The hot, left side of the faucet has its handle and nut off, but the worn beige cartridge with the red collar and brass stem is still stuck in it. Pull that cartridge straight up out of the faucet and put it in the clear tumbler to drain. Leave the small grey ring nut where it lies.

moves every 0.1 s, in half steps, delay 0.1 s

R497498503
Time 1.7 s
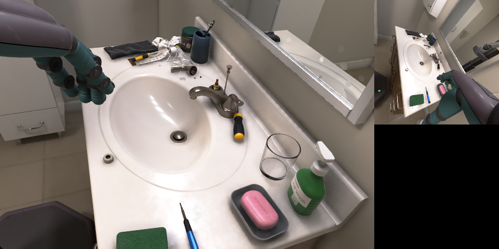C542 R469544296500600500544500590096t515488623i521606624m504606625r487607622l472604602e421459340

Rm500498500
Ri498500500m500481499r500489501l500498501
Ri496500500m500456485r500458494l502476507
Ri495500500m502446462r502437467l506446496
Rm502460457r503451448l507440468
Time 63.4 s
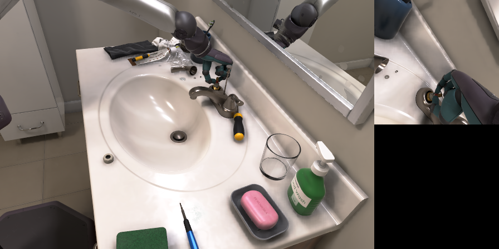C542 R535628442516597480588495547001t518534608i519555609m507545563r490543556l479541551e423543434

R510496502497500506500
R518498505496500510500
R503492497501500499500e499504501
R482486487509500483500
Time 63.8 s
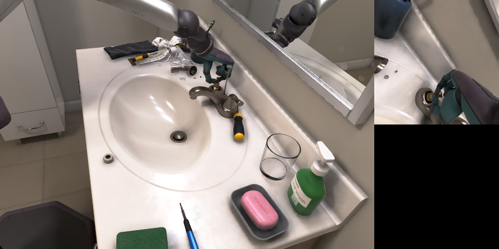C542 R535628442513597479588499548001t518533608i519554608m507545563r490543556l479541551e424545434

R493490493504500490500
R511498503496500507500
R501494499497500506500
R485488490504500490500
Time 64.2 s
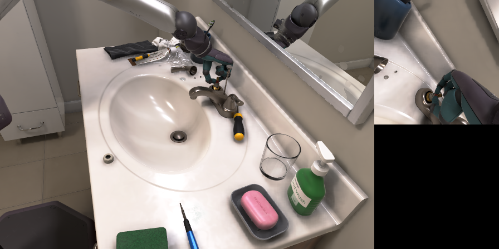C542 R535628442515597480588496548001t518533608i519554609m507545563r490543556l479541551e423543433

R494492494503500494500
R513498505494500508500
R503494497497500506500t503524483i506476477
R485488490504500490500
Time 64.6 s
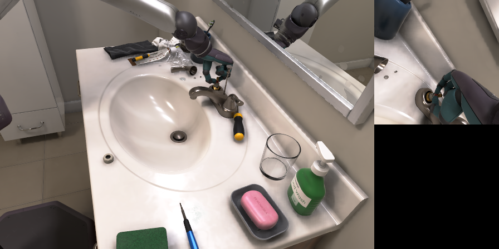C542 R535628442515597480588496548001t518533608i519554609m507545563r490543556l479541551e423542433

R494492494503500494500
R513498505494500508500
R501494499496500504500
R483488488504500490500e489470494
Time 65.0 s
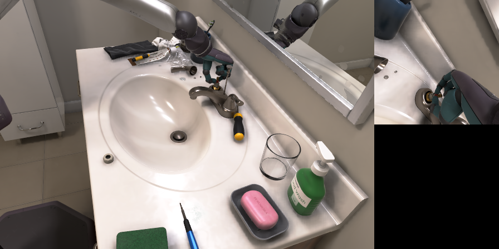C542 R535628442515597480588496548001t518533608i519554609m507545563r490543556l479541551e424542433

R494492494503500494500e490488501
R513498505496500510500
R501494499497502506500
R483488488504502490500
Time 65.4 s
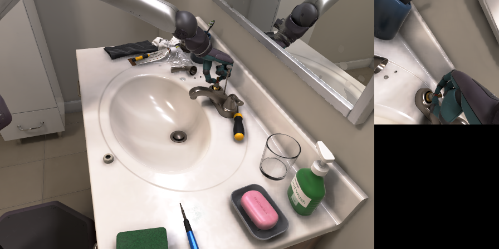C542 R535628442515597480588496548001t518533608i519554609m507545563r490543556l479541551e423542433

R494492494503500494500
R513498505494500508500
R501494499496500504500
R482486490504500490500
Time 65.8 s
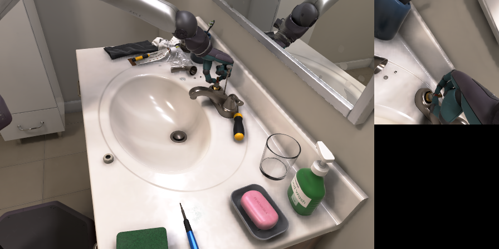C542 R535628442515597480588496548001t518533608i519554609m507545563r490543556l479541551e423542433

R482488490506500489500
R493492493501500499500
R500494497496500504500t503525480i505477480
hold
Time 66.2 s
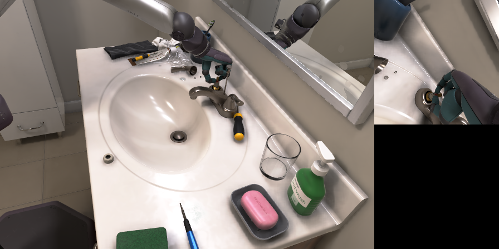C542 R535627442518597482588493548000t518535608i519555609m507545563r490543556l479541551e423540432

R500494497497500503500
hold
hold
hold
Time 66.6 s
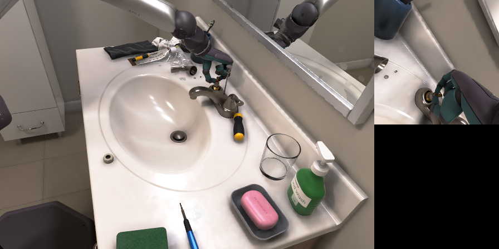C542 R535627442517597480588495548000t518535608i519555609m507545563r490543556l479541551e423542433

hold
R500494497
R511498503497500508500
R517498506496500510500
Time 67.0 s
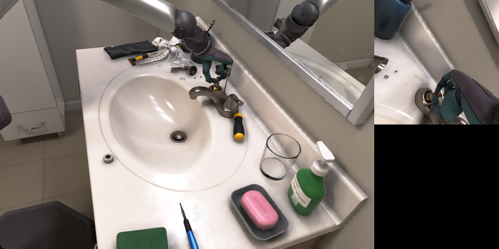C542 R535627442516597480588495548000t518534608i519555609m507545563r490543556l479541551e423542433

R500492497501500499500
R480486488507500485500e483450488
R494492494504500493500e492484500
R511496503496500507500
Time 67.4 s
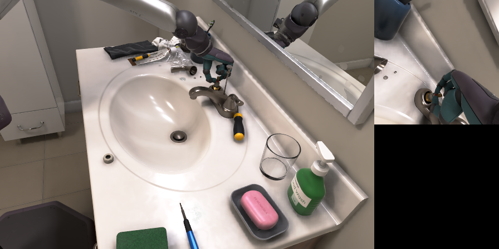C542 R535627442518597482588493548001t518534608i519555609m507545563r490543556l479541551e423542433

R500492497498500504500
R485488490504500490500
R496492496502500496500
R513498505496500510500
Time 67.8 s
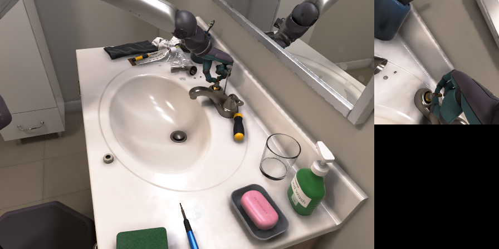C542 R535627442518597482588492548000t518534608i519555609m507545563r490543556l479541551e423542433

R501492499497500506500
R485488490504500490500
R496492496502500496500
R513498505494500508500
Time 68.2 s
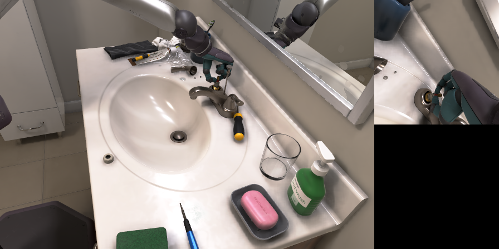C542 R535627442518597482588493548000t518534608i519555609m507545563r490543556l479541551e423542433

R501494499496500504500
R485488490503502492500
R496492496502502496500
R513498505496500510500
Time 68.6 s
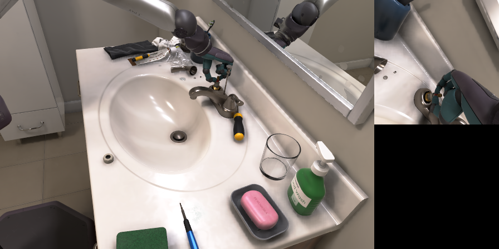C542 R535627442518597482588493547000t518534608i519555609m507545563r490543556l479541551e423542433

R501494499498500504500
R485488490504500490500e489468491
R496494496502500496500e494494503
R513498505496500510500e511540509
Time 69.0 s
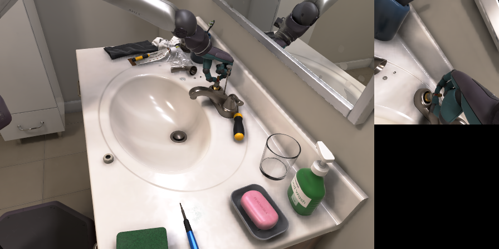C542 R535626442518597482588492547000t518534608i519555609m507545563r490543556l479541551e423542433

R501494499497500506500e503520509
R483488491503500492500
R496494496502500496500
R511500506496500510500
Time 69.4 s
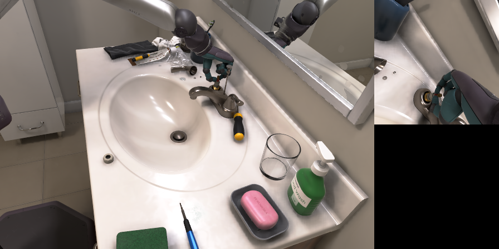C542 R535626442518597482588493547000t518534608i519555609m507545563r490543556l479541551e423542434

R501496499497500506500
R482490490504500490500
R483492491504500490500
R493494496500500500500
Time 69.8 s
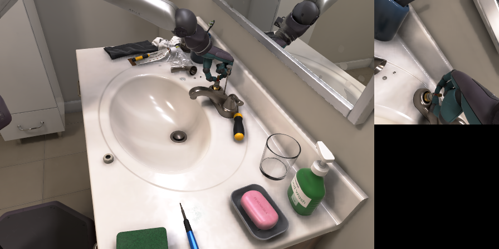C542 R535626442518597482588492548000t518535608i519555609m507545563r490543556l479541551e423542433

R501498499496500507500t503523482i506476479
hold
R501498499
hold
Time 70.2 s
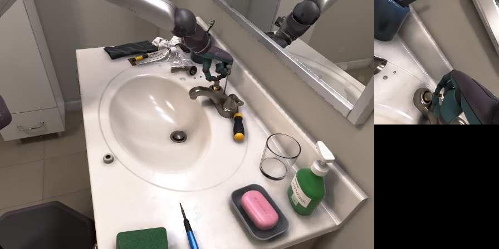C542 R535626442517597481588494548000t518535607i519555609m507545563r490543556l479541551e422541433

hold
hold
R499496499
R501496499
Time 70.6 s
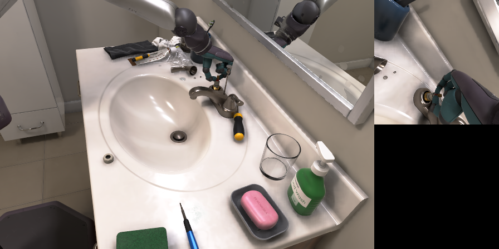C542 R535626442516597481588495548000t518535607i519555609m507545563r490543556l479541551e423542433

R510496504497500506500
R514498506494500508500
R499492499501500499500
R483490488507500487500
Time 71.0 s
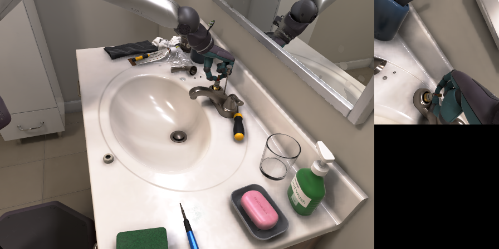C542 R536626442514597479588498548000t518534607i519555610m507545563r490543556l479541551e423544434

R496492496504500493500
R510496504496500507500
R501494499497500503500e498518510
R486490491503500492500
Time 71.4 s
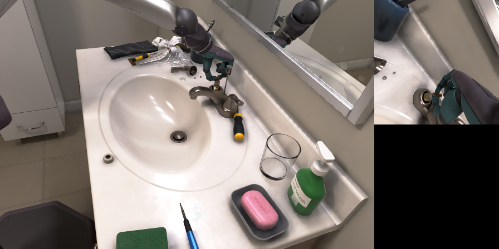C542 R536625442515597480588496548000t518534607i519554609m507545563r490543556l479541551e423541433

R494494497503502497500
R508498506497502508500
R501496501498500504500
R485492493503500492500
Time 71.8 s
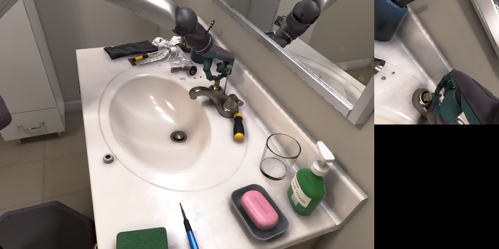C542 R536625442515597480588496548000t519534607i519554609m507545563r490543556l479541551e423542434

R494496497502500496500t502524483i506477478
R510500507497500508500
R501500501498500504500
R485496493504500493500t501521486i505480481r500501499l500501499
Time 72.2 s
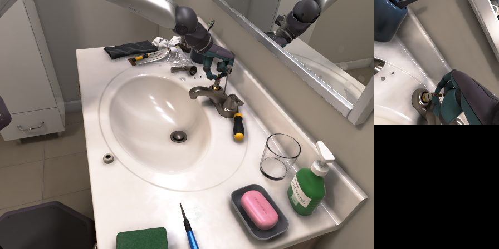C542 R536624442515597480588496548000t518535607i519555609m507545563r490543556l479541551e423543434

R492498497502500496500t502519488i505480482
R508502506494500508500i505481483
R503500503498500504500t501515491i504485487m500501499
R483494491504500493500t500511494i503488490
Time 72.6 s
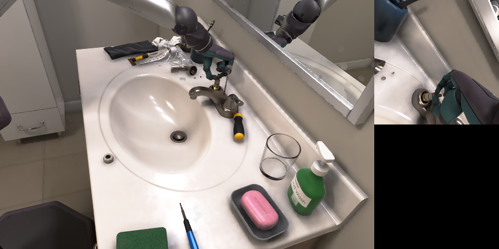C542 R536624442516597480588496548001t518534607i519555609m507545563r490543555l478542550e423541433

R482494490506500492500t501513493i504485488
R493498496499502499500t500513493
R504502502496502504500t500511494i503488491
hold
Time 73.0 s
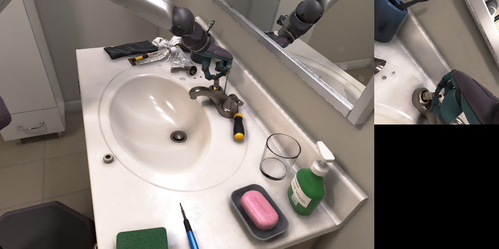C542 R535624441518597482588493548001t518534607i519554608m507546562r490543555l478542550e422539432

Rm500499501
hold
hold
Rt500508496i502490493
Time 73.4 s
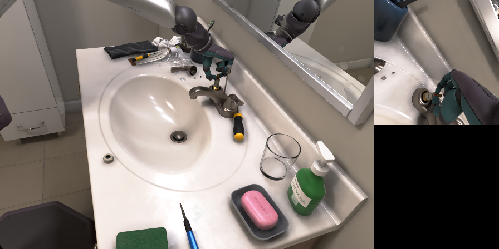C542 R535624441517597480588495547001t518534607i519555608m507545563r490543555l478542550e422541434

Rt500503499i501497498
Rt500499500i499501500
Rt500496500i498503500
Rt500494500i499505500
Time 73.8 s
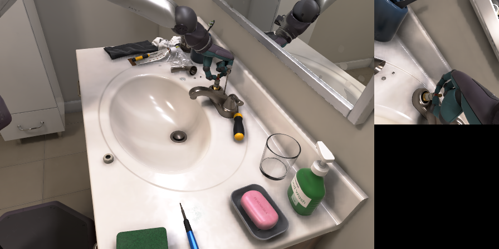C542 R535624441517597480588495547002t518533607i519555608m507545563r490543555l478542550e422541434

Rt500493500i498510500m500499505r500498504l500498503
Rt499498500m500498507r500496505l501497504
Rm500498507r500499505l500498504
R497496500m499500506r500500503
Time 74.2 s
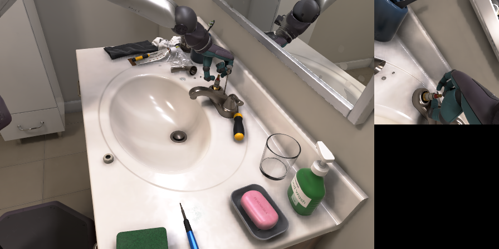C542 R535624441517597480588495547012t518527607i517565608m507543568r490540559l479540554e422541434

R494488500r500500502l500501504
R490478501m500501503r500500502e490496507
R487466504r500500502e483488508
R484456504r500500502l500500501e480484508
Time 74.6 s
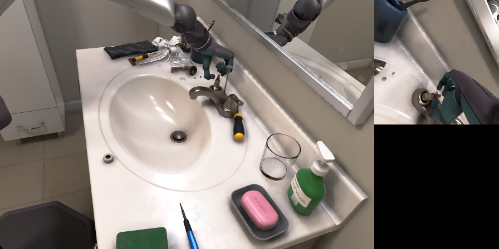C542 R534623442516597480588495547011t517528607i517566608m506543573r490541563l478540558e421541434

R487456504r500500502
R489464503r500500502
R492478500l501499501
Rr500499501
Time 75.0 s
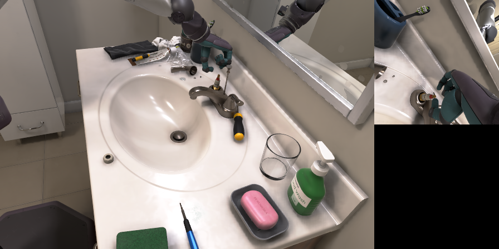C542 R533617443517597480588494547012t517528607i517566608m506544574r490541565l478540558e418538435

hold
hold
hold
hold
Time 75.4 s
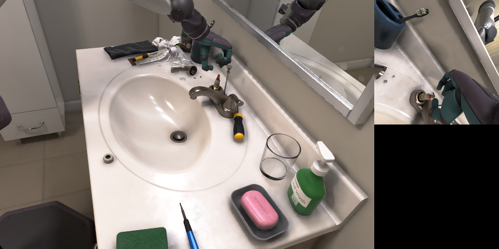C542 R532616442516597480588495547012t517528607i517566608m506544574r490540566l479539559e418537435

hold
R499496499
hold
hold
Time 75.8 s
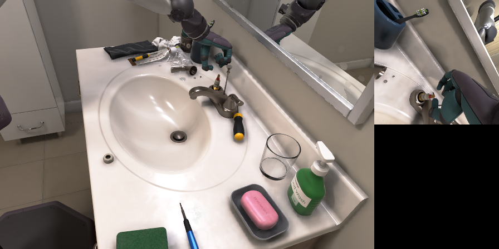C542 R532616442516597480588495547012t517528607i517566608m506544574r490540566l479539559e418537435

Rt501500501i500501502
Rt501494508i498509510
Rt501479516i497523516
Rt500469515i499531512
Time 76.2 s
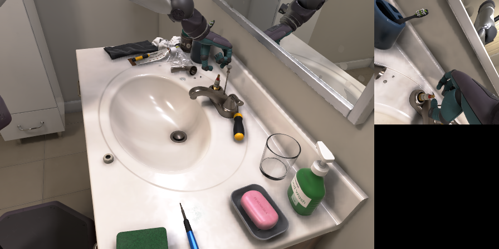C542 R532615442517597480588494547019t518524612i516573616m506544574r490540566l479539559e418537435

Rt498469508i500525505
Ri501514500
Rt497491498i500506499
hold
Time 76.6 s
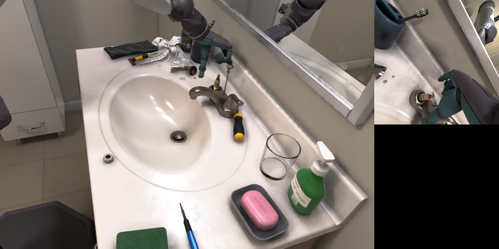C542 R532616442517597480588494547068t516490624i515604624m506544574r490540566l479539559e418537435

Rt499498499
Rt500515501i500488501
Rt500517501i500488501
Rt500515501i500486501
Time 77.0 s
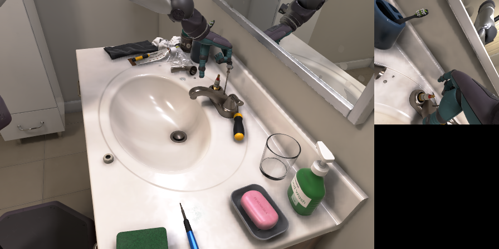C542 R532616442517597480588495547058t515497624i515597625m506544574r490540566l479539559e418537435

Rt500513500i500488500
Rt500514500i500488500
Rt500513500i500489500
Rt500511500i500488500
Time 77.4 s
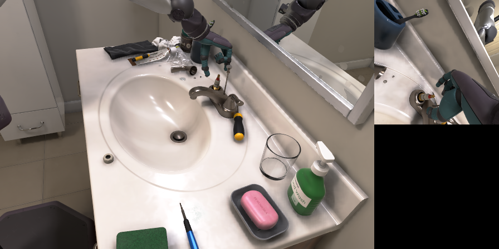C542 R532616442517597480588495547033t515515624i515581625m506544574r490540566l479539559e418537435

Rt500509500i500488500
Rt500508500i500488500
Rt500502500i500494500
Rt500503500i500496500
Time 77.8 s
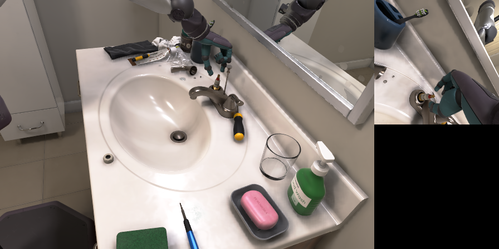C542 R532616442517597480588495547014t515526624i515567626m506544574r490540566l479539559e418537435

Rt500503499i500495499
Rt502516496i503483495m500500498r500501498l500500499
Rt501506499i501494499m499500500r500501500l500499500
Rt501513496i502489496m500500498r500500498l500500498
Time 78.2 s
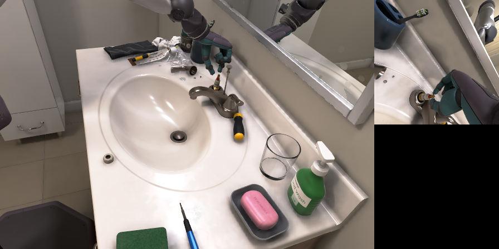C542 R532616442517597480588495547000t516535622i517555623m506544573r490540565l479539559e418537435

Rt499493502i498510502m500500501r500500501l500500501
hold
hold
R499500499i499504501
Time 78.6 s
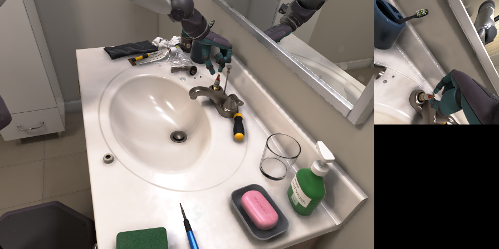C542 R532616442517597480588495547007t515531624i516562625m506544574r490540565l479539559e418537435

R503504497
R504508496
R506510494
R506510494
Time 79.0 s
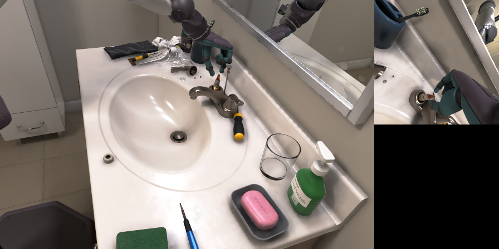C542 R533616442516597480588495547010t515529624i515564625m506544574r490541566l479539560e418537435

R506510494
R507510496
R507510496
R507508496
